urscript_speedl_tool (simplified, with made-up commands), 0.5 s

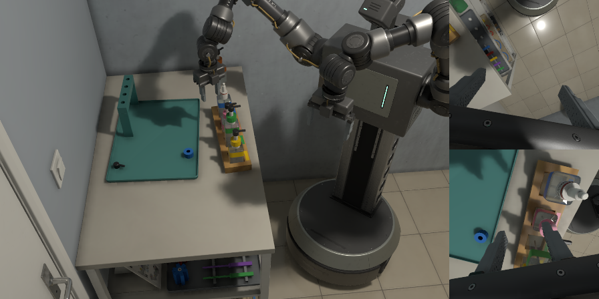R -93 1106 1402, 0 100 1, 83 -1 56, 53. L 277 957 1037, 0 100 0, 80 0 -60, 110. Base. Camera 1289, -3 71 71, 100 4 0

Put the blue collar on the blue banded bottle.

right: speedl(in_tool([-0.083, -0.228, 0.138, 0.00, 0.00, -1.65]), a=5)
right: rq_move(133)
left: speedl(in_tool([0.000, 0.000, 0.000, 0.00, 0.00, 0.00]), a=5)
left: rq_move(0)
set_base([0.000, 0.000, 0.000])
